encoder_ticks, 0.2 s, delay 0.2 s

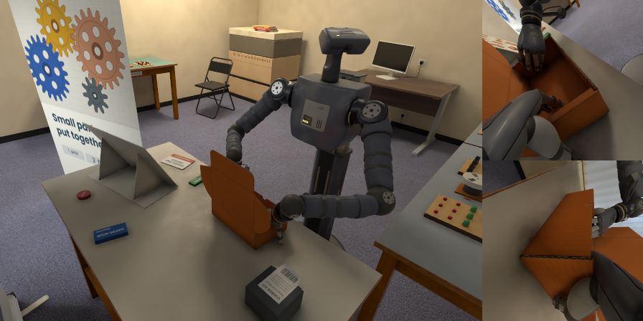R joints 26 36 -48 108 38 -43 -48, 534 -79 823, 67 -2 -75, 7 100 4, 4, tips 13 25 123, 21 44 123, 7 46 124, -12 48 121, -28 49 109. L joints 44 34 -47 83 82 -79 -59, 517 143 820, -3 4 -100, 2 100 4, 93, tips 15 7 124, 21 -97 127, 4 -103 125, -12 -102 122, -28 -101 104. Torso joints 688. Base. Camera 1130 635 1559, -60 -64 -49, -74 67 3
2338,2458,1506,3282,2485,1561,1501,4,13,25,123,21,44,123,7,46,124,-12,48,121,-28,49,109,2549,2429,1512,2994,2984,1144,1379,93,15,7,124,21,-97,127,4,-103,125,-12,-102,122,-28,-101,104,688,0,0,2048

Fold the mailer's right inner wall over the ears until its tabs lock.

2342,2485,1494,3261,2580,1630,1425,12,13,20,123,21,50,125,9,51,125,-12,53,121,-29,55,109,2554,2420,1498,2981,2974,1133,1380,93,15,8,125,21,-101,125,8,-101,126,-12,-102,122,-28,-100,104,686,0,0,2049
